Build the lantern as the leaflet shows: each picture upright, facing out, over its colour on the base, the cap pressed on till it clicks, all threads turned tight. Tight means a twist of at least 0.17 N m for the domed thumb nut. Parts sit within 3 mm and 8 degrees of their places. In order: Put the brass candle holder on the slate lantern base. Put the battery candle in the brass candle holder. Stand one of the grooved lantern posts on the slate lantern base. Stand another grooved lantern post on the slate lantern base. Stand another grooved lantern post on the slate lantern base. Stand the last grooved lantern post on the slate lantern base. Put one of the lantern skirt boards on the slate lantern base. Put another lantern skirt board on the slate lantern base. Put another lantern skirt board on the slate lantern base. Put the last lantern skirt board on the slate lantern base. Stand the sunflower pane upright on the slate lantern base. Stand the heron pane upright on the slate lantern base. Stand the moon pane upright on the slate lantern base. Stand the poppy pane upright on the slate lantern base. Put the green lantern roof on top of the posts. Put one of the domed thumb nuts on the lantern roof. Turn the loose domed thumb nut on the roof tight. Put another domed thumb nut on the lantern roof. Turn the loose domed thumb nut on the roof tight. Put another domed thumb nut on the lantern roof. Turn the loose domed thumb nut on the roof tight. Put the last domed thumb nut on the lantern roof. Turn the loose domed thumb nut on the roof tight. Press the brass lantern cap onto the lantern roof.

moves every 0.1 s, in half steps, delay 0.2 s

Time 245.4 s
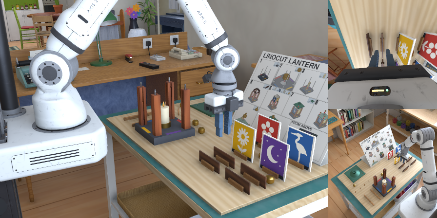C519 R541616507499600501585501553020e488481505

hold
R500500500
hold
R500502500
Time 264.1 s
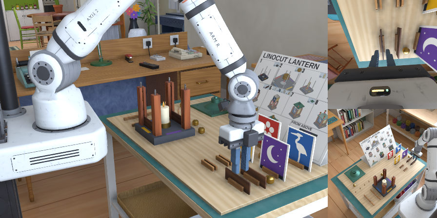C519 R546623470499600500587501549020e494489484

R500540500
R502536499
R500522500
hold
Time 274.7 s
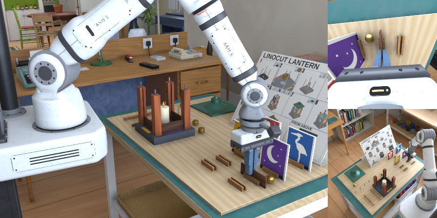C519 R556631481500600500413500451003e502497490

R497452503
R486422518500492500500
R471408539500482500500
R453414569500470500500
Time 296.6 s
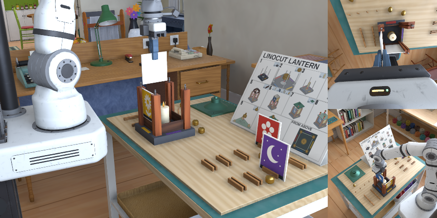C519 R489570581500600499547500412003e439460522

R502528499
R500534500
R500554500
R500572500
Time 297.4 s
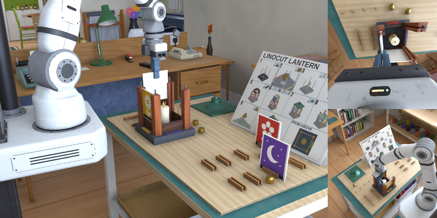C519 R489590581500600499547500412003e446464531

R500528500
R499518498
R499508498
R500502500
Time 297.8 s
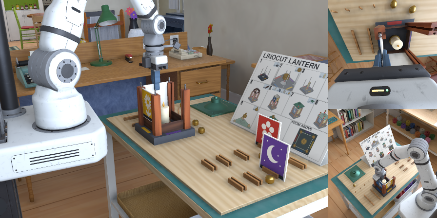C519 R489599581500600500547500412003e452467537

R500500500
hold
R500500500500500500512
hold
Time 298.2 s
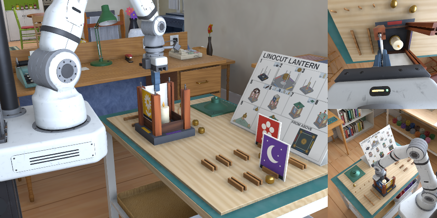C519 R489599581500600500547500412003e452467538

hold
hold
hold
hold
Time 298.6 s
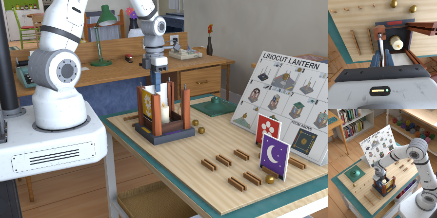C519 R489600581500600500547500412015e452467538

R500478500
R499452498
R508420490500504500500
R520406476500512500519
R548430447500526500500
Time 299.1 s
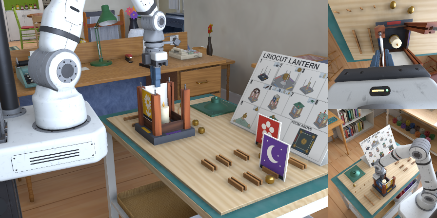C519 R489593581500600500547500412015e450466535

R572472416500538500500
R589502401498546501500
R590514398498548501500
R590516398499548498500
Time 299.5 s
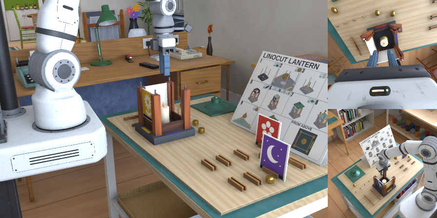C519 R500582568499600500528500404032e446462524

R590518396499548498500
R590518396498548499500
R590520396498548501500
R592518396500550500500
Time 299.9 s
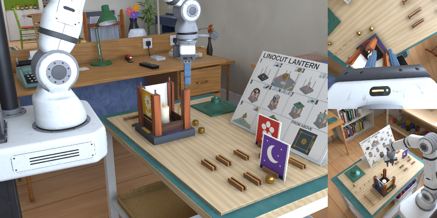C519 R519585548499600500494500400034e455463519

R592518396499550498500
R592518396498548499500
R590520398498548499500
R590520396498548499500
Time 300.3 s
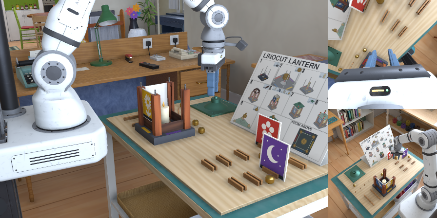C519 R537588527499600500460500408034e467468513

R590518396499548498500
R590518396499548498500
R588522399500548500500
R581536411498542501500
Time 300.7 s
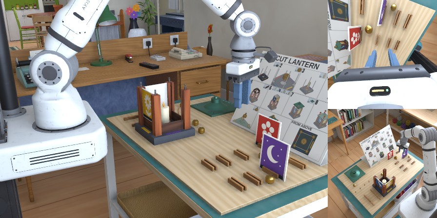C519 R556592506499600500431500427034e481475505

R567552428498534499500
R540556456499520498500
R518548481499510498500
R503528495
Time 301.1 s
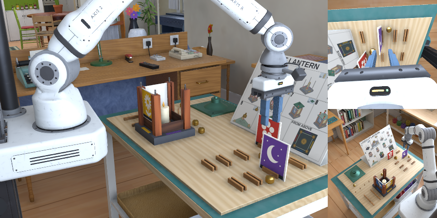C519 R572601488499600500414499450034e496489496

hold
hold
hold
hold
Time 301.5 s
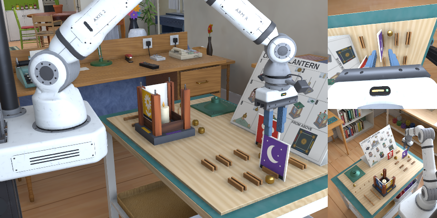C519 R572605487500600500413500451034e498491495

R502520499
R502540499
R502552499
R500546500
R500528500
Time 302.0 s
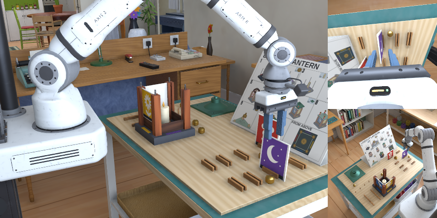C519 R572610487500600500413499451034e501494495

hold
hold
R498498501500500500466
hold
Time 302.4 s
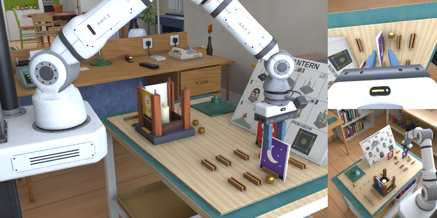C519 R572615487500600500413499451034e502496495

hold
hold
hold
hold
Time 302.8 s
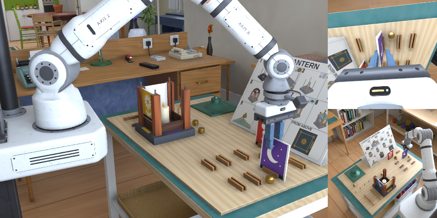C519 R572615487499600500413499451016e502496495

hold
hold
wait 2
R500480500
R499456502500498500500
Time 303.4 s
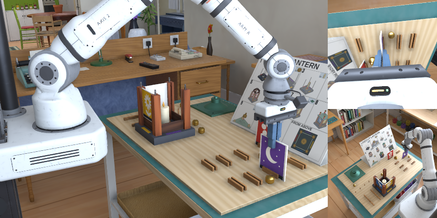C519 R572615487499600500413499451003e502496495

R485426512500490500500
R469412529500480500500
R446416552500468500500
R428430572500456500500
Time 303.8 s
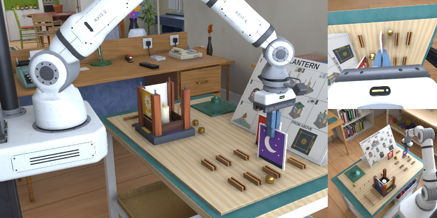C519 R571605489500600500415500447003e498491496

R418442581501448502500
R417444583501446502500
R415446583501446502500
R415448583500446500500
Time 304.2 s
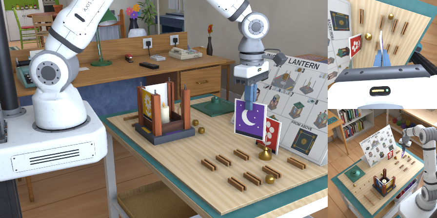C519 R554589505500600499440500420003e479474504

R415448583500446500500
R415446583501446502500
R415446583501446502500
R415446583501446502500
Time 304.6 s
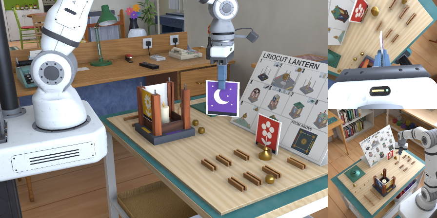C519 R536578522500600499474499403003e462465510

R415446583502446501500
R415446583501446502500
R415448583501446502500
R417456583500448500500
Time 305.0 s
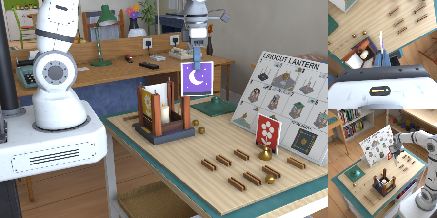C519 R521568537500600500508500400003e449461512

R426488572502454499500
R443524557501464502500
R468546534501478502500
R490546515
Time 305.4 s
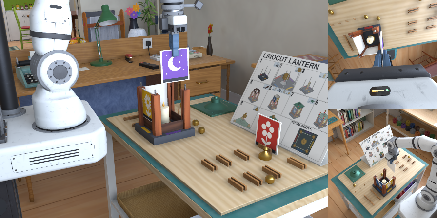C519 R505563553501600499541499409003e436458511

R499526502
hold
hold
hold
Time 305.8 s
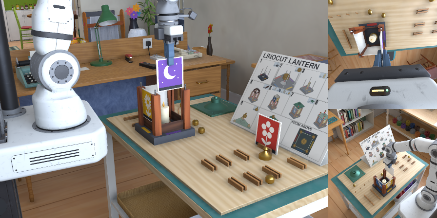C519 R502570556500600500547500412003e438459514

R500508500
R498518501
R498528501
R500534500
R499554498
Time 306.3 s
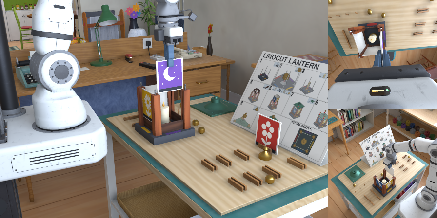C519 R502573556500600500547500412003e440459515

R499574498
R500586500
R500584500
R500566500
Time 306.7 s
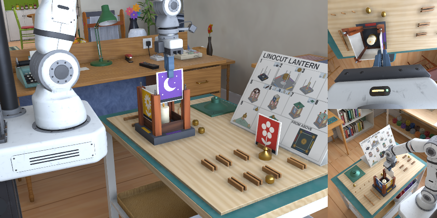C519 R502583555500600500547500412003e445460518

R500546500
R500528500
R500518500
R500510500
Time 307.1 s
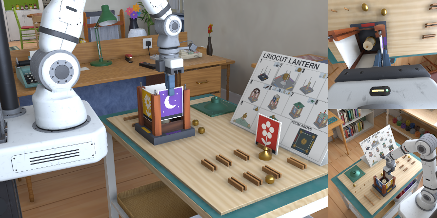C519 R502597555500600500547500412003e455464524

hold
hold
R499500498500500500512
hold
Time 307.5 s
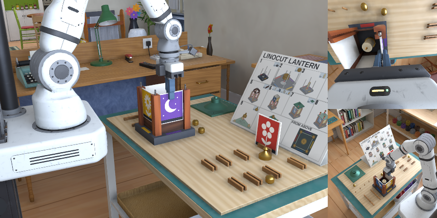C519 R502599555500600500547500412003e457465526

hold
hold
hold
hold
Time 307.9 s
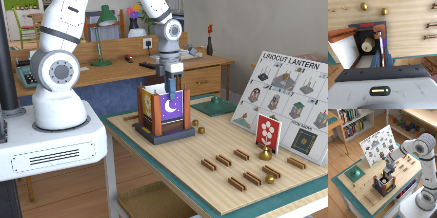C519 R502600555500600500547500412015e456465525

hold
hold
R500496500
R500478500
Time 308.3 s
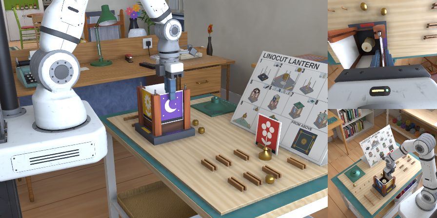C519 R502600555500600500547500412015e456465525

R500454500
R510424497500506500500
R528410490500516500519
R566436476500538500500
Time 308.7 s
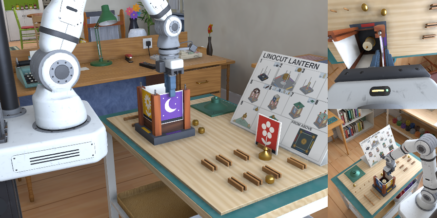C519 R502595555500600500547500412015e453464523

R602478464501560502500
R625510455501570502500
R628522454500572500500
R624524453499572498500
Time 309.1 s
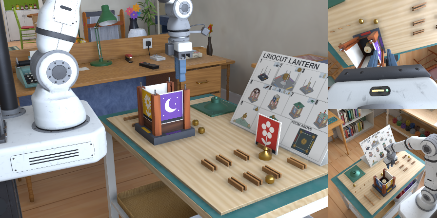C519 R514582551500600500523500403030e452463519

R624526453498574499500
R626528453498574501500
R626528453500572500500
R624526453499572498500
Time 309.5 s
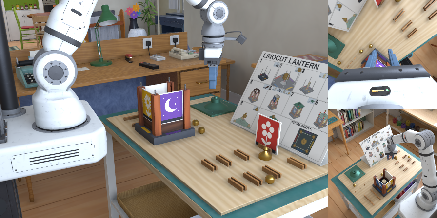C519 R540587542499600500472500404034e471471519

R621528456499570498500
R608544462499562498500
R589558467499552498500
R553560481499532498500
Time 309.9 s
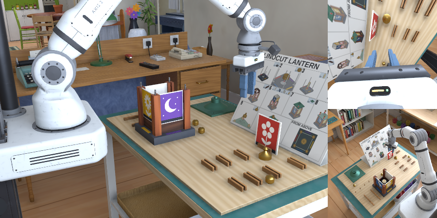C519 R566593532499600500428499430034e490483517

R523548494499514498500
R504528501
hold
hold
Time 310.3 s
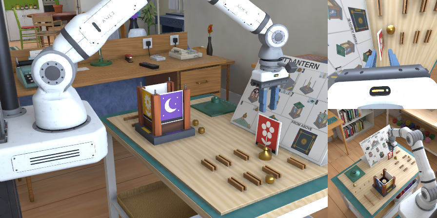C519 R578604528499600500413499451034e501495515

hold
hold
hold
R499520498
R499540498
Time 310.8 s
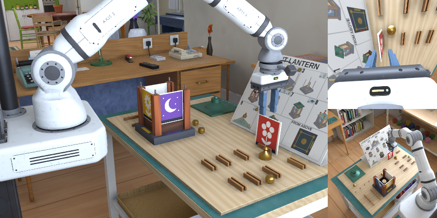C519 R578605528500600500413499451034e501496516

R499552498
R500546500
R500526500
hold
